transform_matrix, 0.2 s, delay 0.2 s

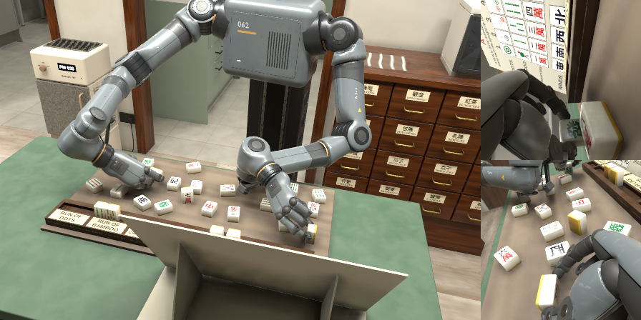R 521 -163 29, -71 13 -69, 31 94 -15, 23, tips 17 18 124, 26 71 125, 6 45 63, -14 43 56. L 568 282 46, -7 82 -57, -95 -24 -22, 14, tips 16 -25 123, 25 -66 125, 6 -45 64, -14 -43 56. Base. Camera 1302 377 675, -79 -29 -53, -37 93 5
right matrix: -0.629 0.308 -0.713 0.521 0.318 0.940 0.125 -0.163 0.709 -0.148 -0.689 0.029; gripper: 0.023; thumb: 0.017 0.018 0.124; index: 0.026 0.071 0.125; middle: 0.006 0.045 0.063; ring: -0.014 0.043 0.056
left matrix: 0.315 -0.946 -0.074 0.568 -0.523 -0.238 0.818 0.282 -0.792 -0.219 -0.570 0.046; gripper: 0.014; thumb: 0.016 -0.025 0.123; index: 0.025 -0.066 0.125; middle: 0.006 -0.045 0.064; ring: -0.014 -0.043 0.056
base: 0.000 0.000 0.000

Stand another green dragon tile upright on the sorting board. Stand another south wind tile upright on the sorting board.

right matrix: -0.647 0.294 -0.704 0.521 0.308 0.945 0.111 -0.164 0.698 -0.145 -0.702 0.032; gripper: 0.031; thumb: 0.017 0.013 0.124; index: 0.027 0.077 0.125; middle: 0.006 0.044 0.067; ring: -0.014 0.042 0.060
left matrix: 0.313 -0.947 -0.075 0.568 -0.525 -0.238 0.817 0.282 -0.791 -0.216 -0.572 0.049; gripper: 0.024; thumb: 0.017 -0.017 0.123; index: 0.026 -0.074 0.125; middle: 0.006 -0.045 0.067; ring: -0.014 -0.042 0.059
